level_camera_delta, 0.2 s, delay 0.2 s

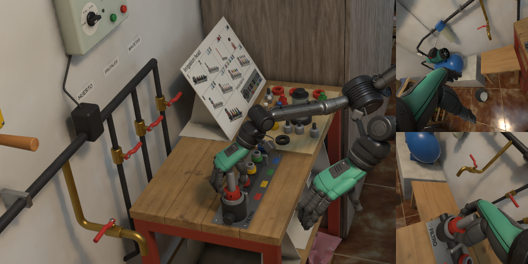R -32 1114 1430, -2 100 -1, -95 -2 -30, 35, tips 15 21 124, 24 71 125, 6 70 125, -10 43 56, -22 41 51. L 178 895 1040, 0 100 0, 99 0 15, 96, tips 15 12 123, 21 -106 124, 4 -106 125, -13 -107 122, -28 -104 102. Base. Camera 1970, -6 54 84, 99 11 0

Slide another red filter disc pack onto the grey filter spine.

R500494500500500500503t500499500i500501500m500501500r500500500l500500500 L500500500
